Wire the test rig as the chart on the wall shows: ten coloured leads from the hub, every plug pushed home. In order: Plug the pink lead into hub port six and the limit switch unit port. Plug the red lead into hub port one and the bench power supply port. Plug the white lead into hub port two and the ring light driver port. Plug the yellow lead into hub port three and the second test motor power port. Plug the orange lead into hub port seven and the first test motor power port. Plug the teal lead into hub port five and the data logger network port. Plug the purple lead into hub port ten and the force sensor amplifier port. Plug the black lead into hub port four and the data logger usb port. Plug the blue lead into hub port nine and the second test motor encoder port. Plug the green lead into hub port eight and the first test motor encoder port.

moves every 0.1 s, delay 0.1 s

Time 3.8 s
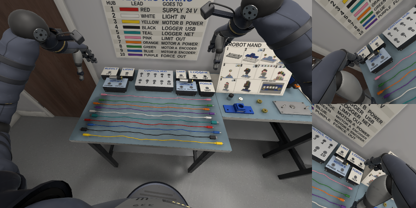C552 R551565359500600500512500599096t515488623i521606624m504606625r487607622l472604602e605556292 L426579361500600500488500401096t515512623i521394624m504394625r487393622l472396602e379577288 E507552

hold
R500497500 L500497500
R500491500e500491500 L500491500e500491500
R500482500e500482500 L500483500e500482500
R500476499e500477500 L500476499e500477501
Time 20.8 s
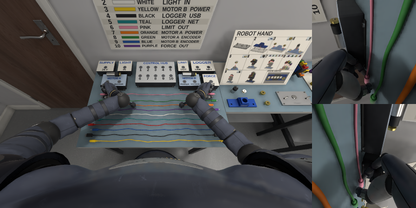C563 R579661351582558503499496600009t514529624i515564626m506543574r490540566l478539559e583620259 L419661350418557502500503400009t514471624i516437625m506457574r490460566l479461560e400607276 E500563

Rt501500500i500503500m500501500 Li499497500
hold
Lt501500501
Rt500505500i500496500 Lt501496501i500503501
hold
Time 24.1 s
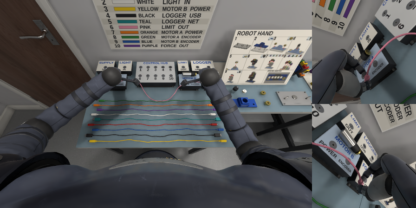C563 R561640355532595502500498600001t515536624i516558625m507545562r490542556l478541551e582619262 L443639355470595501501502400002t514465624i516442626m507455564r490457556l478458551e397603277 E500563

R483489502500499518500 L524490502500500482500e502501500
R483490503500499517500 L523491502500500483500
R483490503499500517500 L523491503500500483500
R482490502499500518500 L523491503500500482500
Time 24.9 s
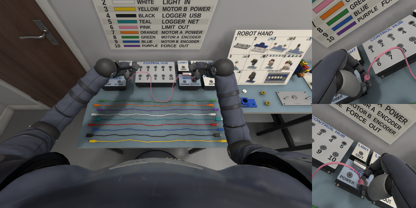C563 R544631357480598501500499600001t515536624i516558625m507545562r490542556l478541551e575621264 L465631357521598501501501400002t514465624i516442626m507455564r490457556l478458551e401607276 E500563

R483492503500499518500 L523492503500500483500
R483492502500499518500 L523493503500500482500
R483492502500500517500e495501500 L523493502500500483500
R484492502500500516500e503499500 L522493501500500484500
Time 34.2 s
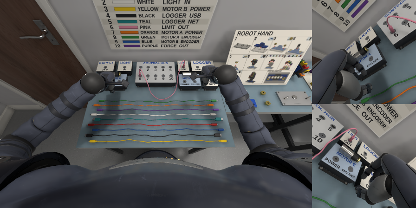C563 R560633347515599505501495600010t515529624i515565625m506543574r490540566l479539560e594615256 L439634338485599503505504400010t515471624i515435625m507457574r490459566l479461559e385601262 E500563

R509507460500498483500 L478507468499500518500e488492488
R509508460499498483500 L478508468499501518500e488491488
R509510461499499482500 L478509468499501518500
R509511462500499482500 L479511469499500517500
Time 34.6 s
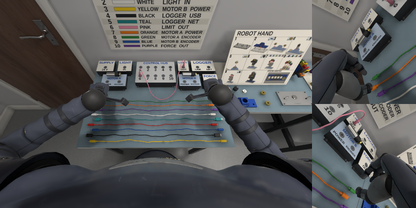C563 R565636330540592505497495600010t515529624i515565625m506543574r490540566l479539560e600613245 L429637324459591503503504400010t515471624i515435625m507457574r490459566l479461559e379598256 E500563

R509512462500499482500 L479513470499500517500
R509514463499499483500 L480514470499501517500
R508514466499499485500 L481514472499501516500
R507513470500499487500 L483512476499500513500
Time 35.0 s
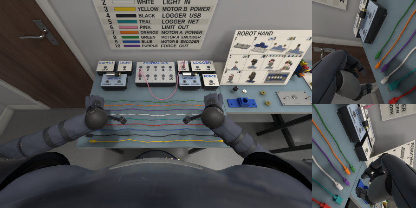C563 R569641314562579506494496600010t515529624i515565625m506543574r490540566l479539560e603611234 L419642311438578502501504400010t515471624i515435625m507457574r490459566l479461559e377596249 E500563

R506512475500500490500e506494486 L485511480499500510500
R506510480 L488509484
R505507485 L491507488
R502503492 L496504493500500500500
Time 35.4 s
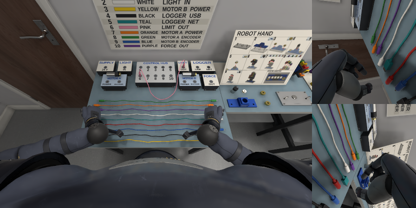C563 R573646304570571507494496600010t515529624i515565625m506543574r490540566l479539560e606608228 L413646303429571502500503400010t515471624i515435625m507457574r490459566l479461559e375594245 E500563

L499501498
R500500500
hold
hold
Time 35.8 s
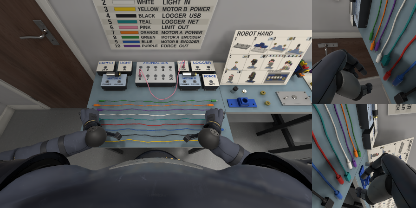C563 R573646302570571507494497600010t515529624i515565625m506543574r490540566l479539560e606608227 L412646302429571502500503400010t515471624i515435625m507457574r490459566l479461559e374594244 E500563

R499510500500501495500 L491511499500500496500
R498519500500503491500 L483523499500500491500
R497523500500503489500 L483530500500500489500
R496522500500503489500 L490529500500500489500e492487497
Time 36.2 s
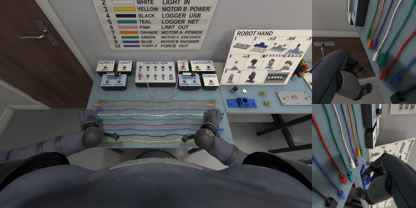C563 R572651302576565505496497600010t515529624i515565625m506543574r490540566l479539560e600612228 L408653302435576502501503400010t515471624i515435625m507457574r490459566l479461559e370588242 E500563

R498519500500502493500 L504519500500500492500
R500516500500501497500 L517508500
R500513500 L520502500
R500510500 L516500500
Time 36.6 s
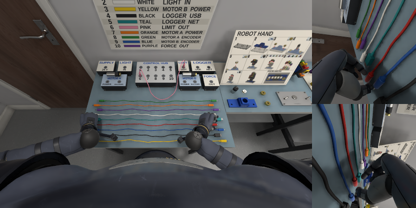C563 R572659302582558503499498600010t515529624i515565625m506543574r490540566l479539560e595615229 L412660302442582502501503400010t515471624i515435625m507457574r490459566l479461559e372591242 E500563

R500507500 L507500500500500505500
R500504500 L500501500500500511500
R500502500 L497503500500500515500
L497504500500500517500
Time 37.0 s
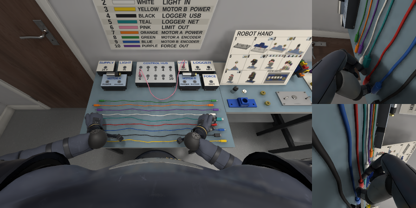C563 R572661302582558503498498600010t514529624i515565625m506543574r490540566l479539560e595615229 L413660302434575502501503400010t515471624i515435625m507457574r490459566l479461559e377598243 E500563

L498505500500499517500
Rt502500500 L500505500500499515500
L501504500500500509500
hold
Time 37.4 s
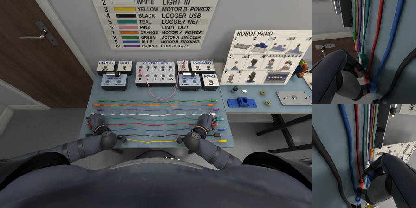C563 R572661302582558503499498600010t514529624i515565625m506543574r490540566l479539560e595615229 L412661302419558501501503400010t513471624i515436625m507457574r490459566l479461559e383604245 E500563

Lt502500500
Rt503500501 Lt503500500
hold
Lt504501501
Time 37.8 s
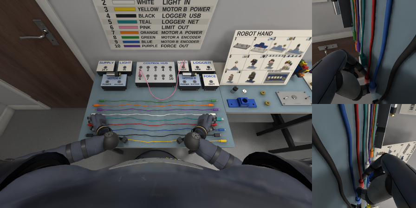C563 R572661302582558503499498600010t514529624i515565625m506543574r490540566l479539560e595615229 L412661302418557501501504400009t513470624i515436625m507457574r490459566l479461559e383604245 E500563

hold
Rt502506500i501495500 Lt502496500i500504500
Rt501506500 Lt502494500
Rt501507500i500494500 Li501505500
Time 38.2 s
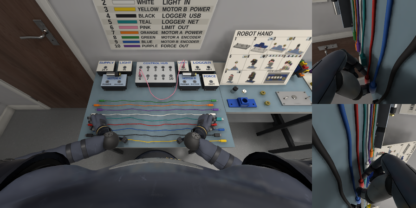C563 R572661302582558503499498600007t514531625i515563626m506543574r490540566l479539560e595615229 L412661302418557501501504400007t514469624i515437626m507457574r490459566l479461559e383604245 E500563

R500501500t501506500i500494500 Lt501496500i501506500
Rt501506500i501494500 Lt501496500i501506500
Rt502504498i501495498l500500499 L500502499t501499499i500503499
Rt502508497i502491497m500500498r500500498l500501498 Lt501495498i501506497m500500499r500500499l500500499
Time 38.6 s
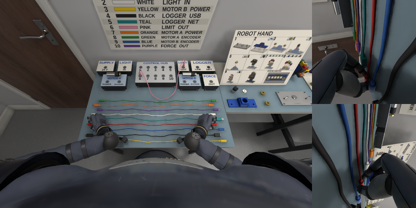C563 R572661303582558503498497600001t514536626i515560627m506543574r490540566l479539560e595615229 L412661302418557502501504400001t514465625i515440626m507457574r490459566l479461559e384604245 E500563

Rt502512495i502487495m500500497r500500497l501500497 Lt502490497i502510496m500500497r500500497l501500497
R500501500500500500500r500500497l501500497 Lt502489496i502510496
Rt502512496m500500497r500500497l501500497 Lt502489497m500500497r500500497l501499497
Ri502487496m500500497r500500497 Lm500500497r500500497l501499497
